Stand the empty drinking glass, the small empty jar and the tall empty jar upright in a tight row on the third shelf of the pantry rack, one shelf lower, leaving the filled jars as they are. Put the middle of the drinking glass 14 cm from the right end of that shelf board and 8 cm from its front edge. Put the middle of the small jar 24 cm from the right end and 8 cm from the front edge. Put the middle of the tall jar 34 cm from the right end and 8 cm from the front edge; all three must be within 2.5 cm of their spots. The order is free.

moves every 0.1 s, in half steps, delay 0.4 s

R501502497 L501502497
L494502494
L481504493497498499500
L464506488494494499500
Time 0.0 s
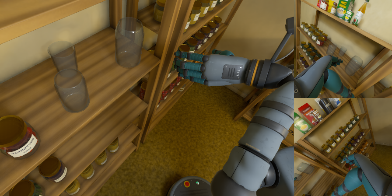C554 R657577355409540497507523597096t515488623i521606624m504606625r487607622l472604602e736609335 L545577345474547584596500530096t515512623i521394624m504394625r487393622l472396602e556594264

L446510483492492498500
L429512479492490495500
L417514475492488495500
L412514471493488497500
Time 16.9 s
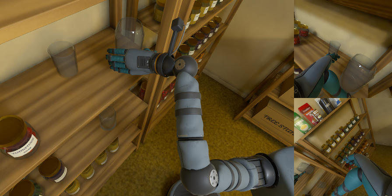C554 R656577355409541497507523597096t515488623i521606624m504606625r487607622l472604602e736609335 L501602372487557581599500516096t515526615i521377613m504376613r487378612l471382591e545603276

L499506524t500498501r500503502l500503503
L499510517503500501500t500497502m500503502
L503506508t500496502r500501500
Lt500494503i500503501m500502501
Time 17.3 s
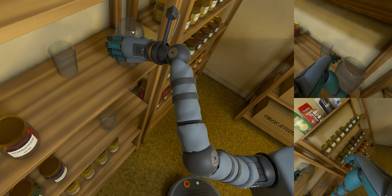C554 R656577355409541497507523597096t515488623i521606624m504606625r487607622l472604602e736609335 L499599381490552585599500512096t515526615i521382617m504382618r487382615l472385594e545601282

Lt500491503i500506502m500504501
L502500496t500499501i500502502m500503502r500503502l500503502
Lt500494504i500506504m500507504r500508505l500508506
Lt500493504i500508504m500510504r500512505l500510507
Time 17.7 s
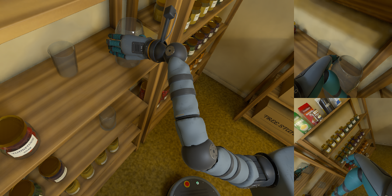C554 R656577355409541497507523597096t515488623i521606624m504606625r487607622l472604602e736609335 L499600384490551585599500512096t515523617i521385619m504384620r487384616l472387596e545601284

Lt500491504i500508503m500512503r500512503l501509506
Lt500496501i500499499m500511501r500511501l501510505
Lt500503499r500506500
Lt500496501i500502501m500502501r500502500l500501500
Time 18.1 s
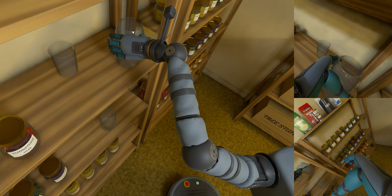C554 R656577355409541497507523597096t515488623i521606624m504606625r487607622l472604602e736609335 L499600384490551585599500512096t515517621i521390622m504390623r487389619l471392600e545601285

Lt500482504i500510503m500505501
Lt501466505i499517505m500508501
Lt501465503i499516504m500511501r500503501l500499500
Lt501465503i500517504m500516499r500507501l500500501
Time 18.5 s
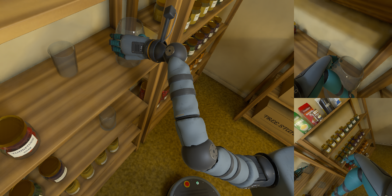C554 R656577355409541497507523597096t515488623i521606624m504606625r487607622l472604602e736609335 L499600384490551585599500512096t515514622i521391622m504400625r488400621l472403606e545601285

L501496497t501464503i500521505l500504502
L502488496l500504502
L505478497t501463503i500520505
L507474496
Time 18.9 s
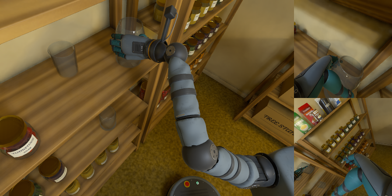C554 R656577355409540497507523597096t515488623i521606624m504606625r487607622l472604602e736609335 L499600384490551585599500512096t515508624i521395624m504399625r487400621l472400605e545601284

L506482494
L504492495t503461504m501513500
hold
hold
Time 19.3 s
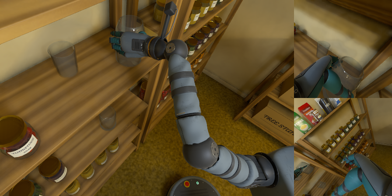C554 R656577355409541497507523597096t515488623i521606624m504606625r487607622l472604602e736609335 L499596384490551585599500512096t513511623i521393624m503401625r487401621l472404607e547600286

hold
hold
L507498496
Lt504461504i499521505
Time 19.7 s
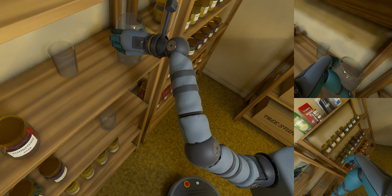C554 R656577355409541497507523597096t515488623i521606624m504606625r487607622l472604602e736609335 L499595384490551585599500512096t513511623i521394624m503401625r487402622l472404607e547599286

hold
L504500495
hold
hold
L512496485
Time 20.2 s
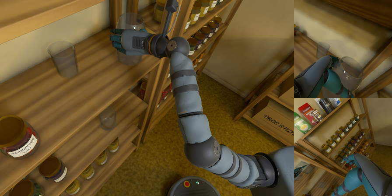C554 R656577355409541497507523597096t515488623i521606624m504606625r487607622l472604602e736609335 L499595384490551585599500512096t514511623i521393624m503401625r487402622l472404607e547599286

L522492471500498500500
L534488454
L543486441498496501500e508494454
L550484427498494501500e512496445
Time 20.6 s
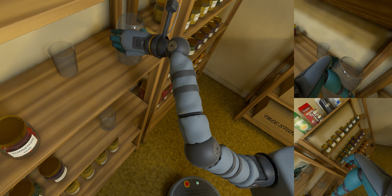C554 R656577355409541497507523597096t515488623i521606624m504606625r487607622l472604602e736609335 L500595383490551585599500512096t514511623i521393624m503401625r487402622l472404607e547599285

L557486418499494498500e510504439
L558496413499494498500e508514435
L554510410500494500500e505524435
L543530412500494500500e501540435
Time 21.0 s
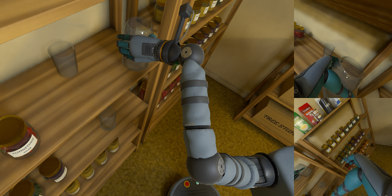C554 R656577355409541497507523597096t515488623i521606624m504606625r487607622l472604602e737609335 L508592371487551585599501515096t514511623i521393624m503401625r487402622l472404607e548600274

L532548417499494498500e497550440
L515568431497494499500e493560449
L500584445497494499500e498562453
L489596462497494499500e507554455
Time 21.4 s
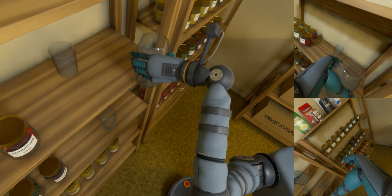C554 R656577355409541497507523597096t515488623i521606624m504606625r487607622l472604602e736609335 L519594351483550585598500520096t514511623i521393624m503401625r487402622l472404607e548607258

L483598470497496499500e515544457
L481596474496496498500
L480596473496496498500
L477594472497496499500
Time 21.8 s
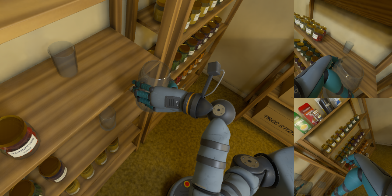C554 R656577355409541497507523597096t515488623i521606624m504606625r487607622l472604602e736609335 L519612339479551583597500525096t514511623i521393624m503401625r487402622l472404607e548621247

L473592472497496499500
L460588476
L448582479497498499500
L438574481
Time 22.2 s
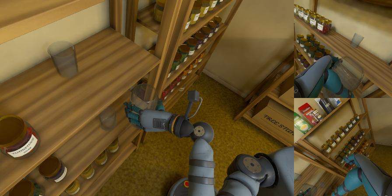C554 R656577355409541497507523597096t515488623i521606624m504606625r487607622l472604602e736609335 L514631335477553582596500527096t514511623i521393624m503401625r487402622l472404607e552627239

L430568484
L424562485
L418556484501500502500
L418554487
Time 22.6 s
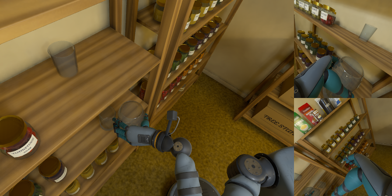C554 R656577355409541497507523597096t515488623i521606624m504606625r487607622l472604602e736609335 L502652330476554581596500528096t514511623i521393624m503401625r487402622l472404607e556634234

L418554491503500501500
L423552502503502501500
L430550514501504502500
L444544524501506502500
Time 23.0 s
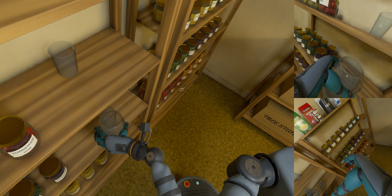C554 R656577355409541497507523597096t515488623i521606624m504606625r487607622l472604602e736609335 L484666327477553581596500527096t514511623i521393624m503401625r487402622l472404607e552638237

L458536527504506502500
L473528525503504501500
L484522520501502502500
L492520513
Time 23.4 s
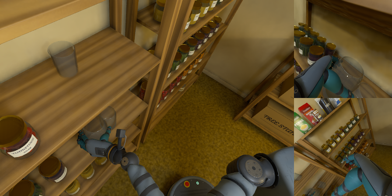C554 R656577355409541497507523597096t515488623i521606624m504606625r487607622l472604602e736609335 L469677329480553583597500524096t514511623i521393624m503401625r487402622l472404607e546641243

L496520505
L500516500502500499500
L502512499t502462504i499521505r501505501
hold
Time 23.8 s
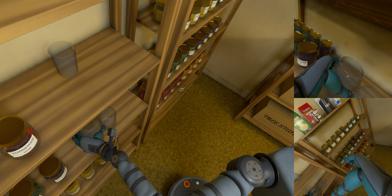C554 R656577355409541497507523597096t515488623i521606624m504606625r487607622l472604602e737609335 L464684334482551584598500520096t514511623i521393624m503401625r487402622l472404607e541645252

hold
L503504501
hold
hold
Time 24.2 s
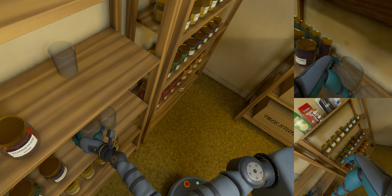C554 R656577355409540497507523597096t515488623i521606624m504606625r487607622l472604602e737609335 L463687335483551584598500520096t515511623i521393624m503401625r487402622l472404607e541647253

L502500499
hold
hold
hold
hold
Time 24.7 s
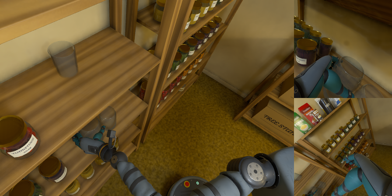C554 R656577355409541497507523597096t515488623i521606624m504606625r487607622l472604602e736609335 L463687334483551584598500520096t515511623i521394624m504401625r487402622l472404607e541647253

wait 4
Lt500472504i499514504m501510500r500503500
Lt500491502i500505501m500503500r500501500
Lt500501500i500499500m500499500r500499500
Lt501501499m500498500r500498500l500499499
Lt501500499i500498499m500497500l500498499
Lt501498500i500496498m500497500r500497500l500497499
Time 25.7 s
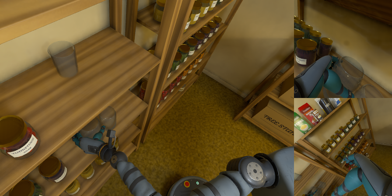C554 R656577355409541497507523597096t515488623i521606624m504606625r487607622l472604602e736609335 L463687335483551584598500520096t514512623i520392623m504401625r487402622l472404607e541647253

Lt500500499i500496497m500493499r500493500l500493497
Lt500506496i500491493m500485494r500486495l499485491
Lt503508494i501491492m500487494l500488492
Lt500509494i501493493r500491495l500491494
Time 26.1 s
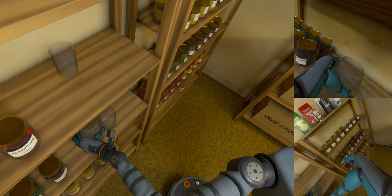C554 R656577355409540497507523597096t515488623i521606624m504606625r487607622l472604602e736609335 L464686334483551584598500520096t515519619i520390622m504398625r487400622l473405607e541647253

Lt502509494i501500500
Lt497507494i500503503
Lt498501498l499496497
Lt500493505
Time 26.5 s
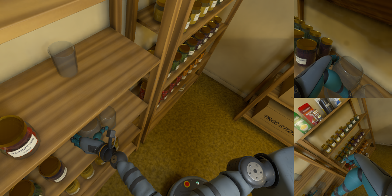C554 R656577355409541497507523597096t515488623i521606624m504606625r487607622l472604602e736609335 L463687335483551584598500520096t516528614i521381615m503384620r487386617l473392600e541647253

Lt501491507l499496497
Lt501492506
Lt502496502
Lt502498501
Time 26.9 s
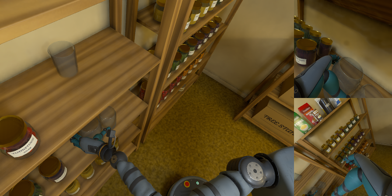C554 R656577355409541497507523597096t515488623i521606624m504606625r487607622l472604602e736609335 L463687335483551584598500520096t514531611i521384618m503383619r487384616l472389597e541647253

Lt500499500
hold
Lt498500500
hold
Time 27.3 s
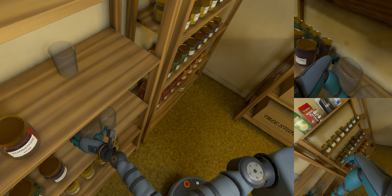C554 R656577355409541497507523597096t515488623i521606624m504606625r487607622l472604602e736609335 L463687335483551584598500520096t516522617i521384618m503383619r487384616l472386595e541647253

hold
hold
hold
L502502499
L500502500
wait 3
L505496490
L507488478498498501500
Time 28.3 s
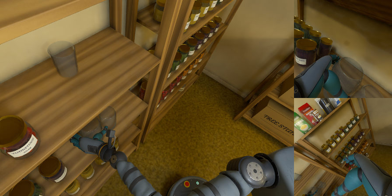C554 R656577355409541497507523597096t515488623i521606624m504606625r487607622l472604602e736609335 L463687335483551584598500520096t515522617i521384618m503383619r487384616l471386595e541647253

L511474469498496501500
L517460463497492499500
L523444459494486499500
L530428462492482498500
L539418465492480498500
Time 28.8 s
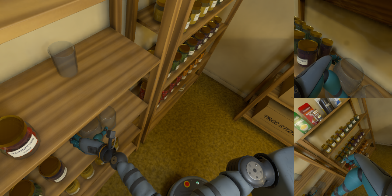C554 R656577355409541497507523597096t515488623i521606624m504606625r487607622l472604602e736609335 L464686333482551584598500521096t515522617i521384618m503383619r487384616l471386595e541646251

L550416470493480497500t500498502i500503502m501503502r501503502l500503502
L555416474495480496500t500492505i500508505m501508505r501505503l500505504
L559418476495480496500t500493504i500504503m500501500
L561418477495480496500t501485504i500508503m500505501r500506503l500505504
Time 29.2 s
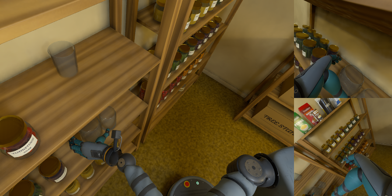C554 R656577355409541497507523597096t515488623i521606624m504606625r487607622l472604602e736609335 L469671323473556578594500533096t515522617i521384618m503383619r487384616l471386595e548636241

L560418478496480498500t501495502i500504502m500504502
L553414482497482499500i500504502m500503503r500504502l500504503
L541410490499484498500t500503500m500502502e493480514
L521408503502486499500t500497500i500503501e475484531
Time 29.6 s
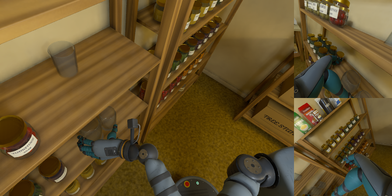C554 R656577355409541497507523597096t515488623i521606624m504606625r487607622l472604602e736609335 L480652317462560570588500548096t515516621i521389622m504388622r488388619l471391599e554628237

L500406519503492501500t500485503i500509503m500505501
L478414536504498502500t500499500i500499500m500501500
L459428548505500504500t500505499i500498499m500501501
L447442558505502504500
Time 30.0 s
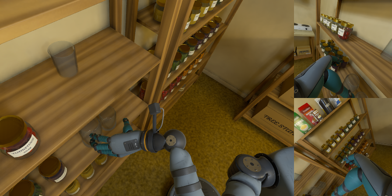C554 R656577355409540497507523597096t515488623i521606624m504606625r487607622l472604602e736609335 L490632314453562563581501559096t515512623i521394624m504391624r488393621l471395602e553623239

L439456564508502505500e465484578
L433472565509504506500i500499500e471488576
L430482562510504508500e476492573
L435490554510504508500e484494560
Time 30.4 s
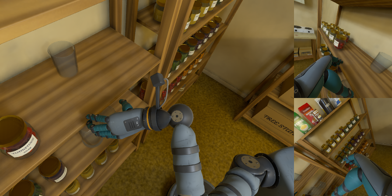C554 R656577355409541497507523597096t515488623i521606624m504606625r487607622l472604602e736609335 L485616321451560563579501561096t515508624i521396625m504393625r488393621l471395602e547619249

L446494545511504510500
L460496533510504508500
L474498522509502506500
L488498508
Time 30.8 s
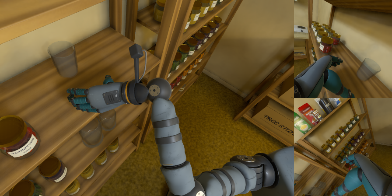C554 R656577355409540497507523597096t515488623i521606624m504606625r487607622l472604602e736609335 L469608338451555568581500559096t515512623i521394624m504393625r488393621l471395602e539616269

hold
L502500496
hold
L503502498
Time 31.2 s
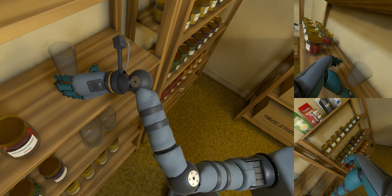C554 R656577355409541497507523597096t515488623i521606624m504606625r487607622l472604602e736609335 L460607346451549572583500556096t515512623i521394624m504393625r488393621l471395602e538615275

L509502499496502498500
L512504497492502495500
L508510487488502493500
L501516483487502492500
L487516492492502495500
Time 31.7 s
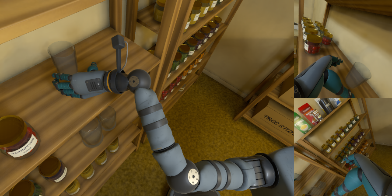C554 R656577355409541497507523597096t515488623i521606624m504606625r487607622l472604602e736609335 L460607346450548572582500557096t515512623i521394624m504393625r488393621l471395602e538615275

L477510505501502502500
L472502523513502508500
L471492536520502513500
L472490545523502514500
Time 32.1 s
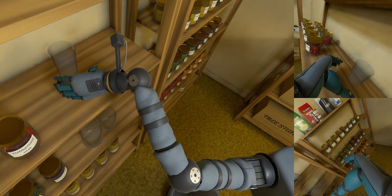C554 R656577355409541497507523597096t515488623i521606624m504606625r487607622l472604602e736609335 L460609344455557569583500555096t515512623i521394624m504393625r488393621l471395602e539614276

L472492549521502515500t500499500i500501500m500501500r500501500l501501500
L476496544518502512500t500497501i500502501
L481502536515500509500t500499500m500502500r500503500
L487506525t500498501i500502501m500503500l500501501
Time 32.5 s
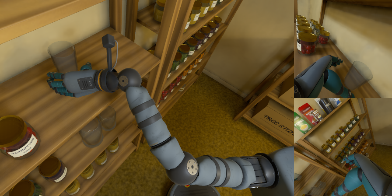C554 R656577355409541497507523597096t515488623i521606624m504606625r487607622l472604602e736609335 L453609351453547575584500553096t515512623i521394624m504393625r488393621l471395602e538614282

L492506517504500502500l499500501
L498504508l500502501
L503502501501500502500
hold
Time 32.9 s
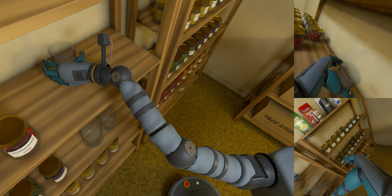C554 R656577355409541497507523597096t515488623i521606624m504606625r487607622l472604602e736609335 L447608361451534580585500553096t515510623i521396625m504395625r488395621l472397602e539614292

Lt500496500i500501500m500503500r500504500l500503501
Lt500491500i500507500m500509500r500509500l499506503
Lt499488500i500511500m500512500r500513500l499510503
Lt499488500i500511500m500512500r500513500l499509502
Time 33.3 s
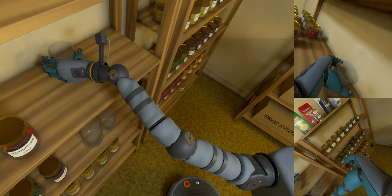C554 R656577355409541497507523597096t515488623i521606624m504606625r487607622l472604602e737609335 L446609363450532581585500552096t515509624i521397625m504397625r488396621l473401605e539614294

Lt500487500i500511500m500512500r500513500l500504501
Lt500498500i500499500m500502500r500504500l500501500
Lt500493500i500501500l500498500
Lt500483500i500504500m500501500r500502500
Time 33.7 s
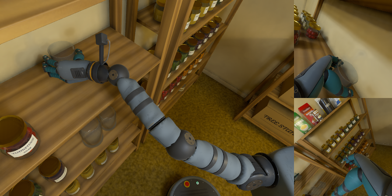C554 R656577355409541497507523597096t515488623i521606624m504606625r487607622l472604602e736609335 L446609363450532580585500553077t515499624i521407626m504407625r488407621l472411609e539614294

Lt501475499i500510501m500504500
Lt501477499m500506500
L504500495t500477498i500511500m500508499r500504500l500502500
L504494495
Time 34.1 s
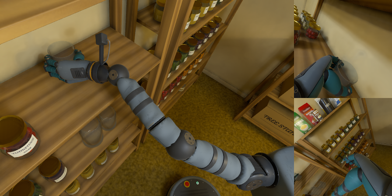C554 R656577355409541497507523597096t515488623i521606624m504606625r487607622l472604602e736609335 L446609363450532580585500553070t515495624i521411626m504410625r488412621l472412609e539614294

L505486497
L507478496
L507476496
L507484496
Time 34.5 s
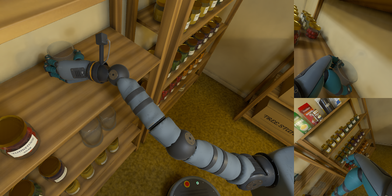C554 R656577355409541497507523597096t515488623i521606624m504606625r487607622l472604602e736609335 L446609363450533580585500553068t515494625i521411626m504410625r488412621l472413609e539614294

hold
hold
hold
hold
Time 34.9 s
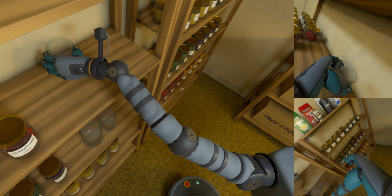C554 R656577355409541497507523597096t515488623i521606624m504606625r487607622l472604602e737609335 L446604363450533580585500553068t515494625i521412626m504410625r488412621l472413609e540612296

L509500496
L511500495
hold
L506500494
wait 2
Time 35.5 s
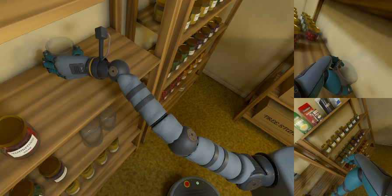C554 R656577355409541497507523597096t515488623i521606624m504606625r487607622l472604602e737609335 L446604363450532581585500553068t515494625i521412626m504410625r488412621l472413609e540612296

L519494500500504500500
L535488503497508499500
L554480506496510498500
L570476509496514498500
L586474511497516499500
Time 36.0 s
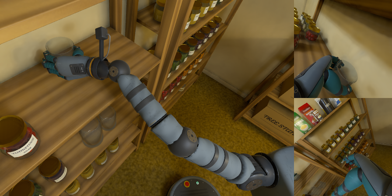C554 R656577355409541497507523597096t515488623i521606624m504606625r487607622l472604602e737609335 L447604363451533581585500552068t515494625i521412626m504410625r488412621l472413609e540612295

L596476512497518499500
L603478507499516498500e505492461
L605482504499516498500
L606486498500516500500
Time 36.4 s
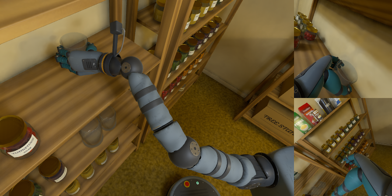C554 R656577355409541497507523597096t515488623i521606624m504606625r487607622l472604602e737609335 L462599366460535585590500543068t515494625i521412626m504410625r488412621l472413609e540611285

L605492494500514500500
L606500491500512500500
L605506489502514499500
L604514487502514499500e499512477
